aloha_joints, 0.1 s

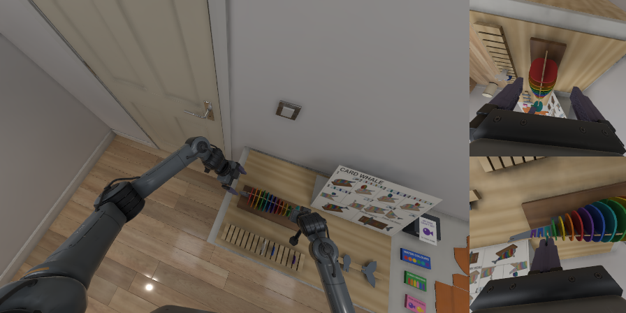R joints -23 15 -9 110 -7 -71 38, 334 -255 189, 25 -6 -97, 25 97 0, 3. L joints 38 18 -57 66 -68 -15 8, 440 18 219, -14 -51 -85, 97 -26 -1, 94. Torso joints 772. Base. Camera 218 8 1041, 39 5 -92, 13 -99 0
[0.668, 0.320, -0.998, 1.145, -1.194, -0.270, 0.134, 1.00, -0.408, 0.266, -0.164, 1.914, -0.127, -1.231, 0.655, 0.03, 0.772, 0.000, 0.000, 0.000]

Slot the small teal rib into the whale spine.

[0.668, 0.320, -0.998, 1.145, -1.194, -0.270, 0.134, 1.00, -0.407, 0.266, -0.164, 1.904, -0.126, -1.222, 0.654, 0.00, 0.772, 0.000, 0.000, 0.000]
